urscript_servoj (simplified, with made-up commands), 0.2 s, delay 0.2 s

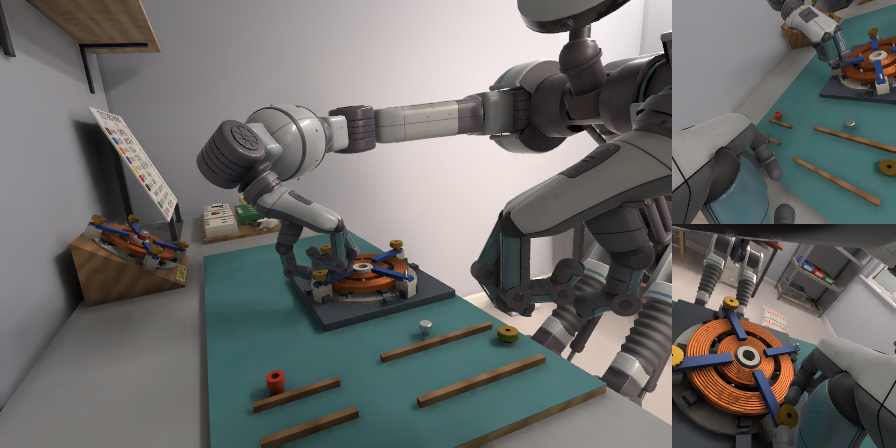R joints 121 14 -92 61 127 -96 -104, 773 45 66, 0 2 -100, -88 47 1, 13, tips 25 34 133, 26 81 135, 9 55 93. L joints 150 84 -115 118 91 -54 4, 642 389 125, 0 0 -100, -86 51 0, 17, tips 24 -32 133, 26 -84 135, 9 -54 93. Torso joints 364. Base. Camera 923 626 313, -30 -92 -25, -94 33 -9
right: servoj([2.1135, 0.2488, -1.6070, 1.0711, 2.2149, -1.6719, -1.8145])
right: rq_move(226)
right: set_thumb([0.025, 0.034, 0.133])
right: set_index([0.026, 0.081, 0.135])
right: set_middle([0.009, 0.055, 0.093])
left: servoj([2.6109, 1.4592, -2.0134, 2.0644, 1.5884, -0.9367, 0.0720])
left: rq_move(218)
left: set_thumb([0.024, -0.032, 0.133])
left: set_index([0.026, -0.084, 0.135])
left: set_middle([0.009, -0.054, 0.093])
set_torso([0.364])
set_base([0.000, 0.000, 0.0000])

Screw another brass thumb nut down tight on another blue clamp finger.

right: servoj([2.1985, 0.0630, -1.7823, 0.9805, 2.0445, -2.0152, -2.6407])
right: set_thumb([0.025, 0.034, 0.134])
left: servoj([2.6104, 1.4609, -2.0138, 2.0657, 1.5884, -0.9350, 0.0715])
left: rq_move(219)
left: set_thumb([0.025, -0.032, 0.133])
left: set_index([0.026, -0.085, 0.135])
left: set_middle([0.009, -0.054, 0.092])
set_torso([0.365])
